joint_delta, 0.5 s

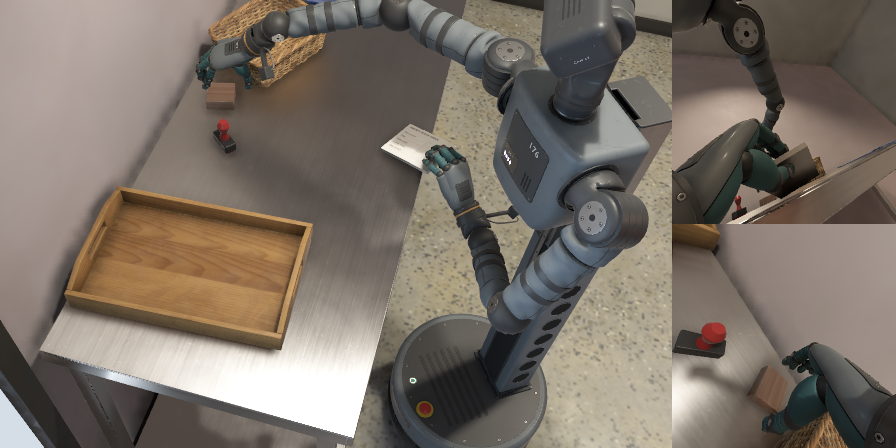R joints 81 66 -95 52 78 -37 7, 530 -567 73, 1 -23 -97, 96 -26 7, 83, tips 15 -2 124, 21 95 127, 4 96 125, -13 97 121, -28 97 106. L joints 26 3 -117 83 -121 -54 147, 124 -255 43, 15 -96 -22, -9 21 -97, 3, tips 17 -37 123, 20 -56 126, 5 -55 125, -12 -55 121, -27 -52 109. Torso joints 797. Camera 749 701 1252, -23 -55 -80, -95 31 5

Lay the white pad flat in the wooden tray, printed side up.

R487437494404467516521495t500499500i500507498m500501500r500501500l500500500 L495529563638598636377497t502478491i500517493m500508496r500501500l500500500 T502
